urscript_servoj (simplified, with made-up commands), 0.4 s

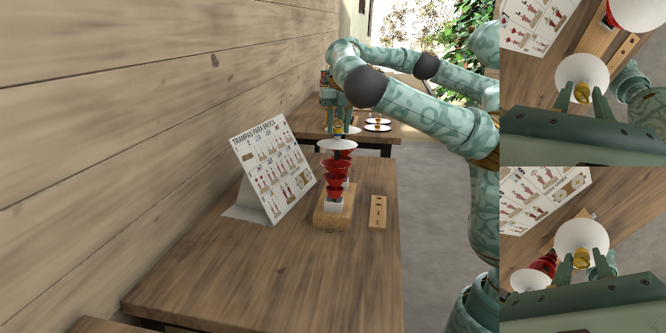R joints 126 0 -94 56 -112 123 21, 575 7 1049, -1 0 -100, -13 -99 0, 37. L joints 133 37 -99 96 -106 118 -31, 514 175 1049, 0 0 -100, -77 -64 0, 37. Torso joints 211. Base. Camera -12 1258 1344, 59 -74 -33, -79 -62 -2
right: servoj([2.2016, 0.0073, -1.6438, 0.9861, -1.9534, 2.1465, 0.3749])
right: rq_move(169)
left: servoj([2.3254, 0.6435, -1.7249, 1.6800, -1.8525, 2.0651, -0.5428])
left: rq_move(170)
set_torso([0.211])
set_base([0.000, 0.000, 0.0000])

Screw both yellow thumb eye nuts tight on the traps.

right: servoj([2.2239, 0.0064, -1.6904, 0.9898, -1.8914, 2.1071, -0.5682])
left: servoj([2.2671, 0.6546, -1.6486, 1.6881, -1.9273, 2.1218, 0.4024])
set_base([0.000, 0.000, 0.0001])
